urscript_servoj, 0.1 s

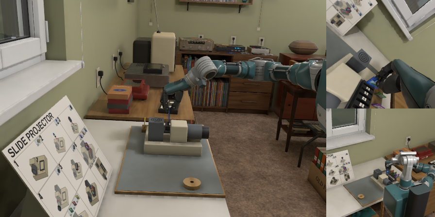R joints 74 59 -72 107 47 -66 40, 615 -228 154, 18 -14 -97, 97 17 15, 0, tips 15 40 124, 25 52 126, 6 54 125, -10 43 55, -22 42 51. Torso joints 576. Camera 460 1010 555, 14 -94 -31, -99 -16 4
servoj([1.2889, 1.0325, -1.2539, 1.8754, 0.8225, -1.1489, 0.6996])
rq_move(255)
set_thumb([0.015, 0.040, 0.124])
set_index([0.025, 0.052, 0.126])
set_middle([0.006, 0.054, 0.125])
set_ring([-0.010, 0.043, 0.055])
set_little([-0.022, 0.042, 0.051])
set_torso([0.576])

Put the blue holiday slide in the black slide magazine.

servoj([1.2731, 1.0335, -1.2607, 1.8727, 0.8064, -1.1308, 0.7079])
set_thumb([0.018, 0.059, 0.117])
set_index([0.022, 0.043, 0.122])
set_middle([0.005, 0.045, 0.122])
set_ring([-0.010, 0.044, 0.055])
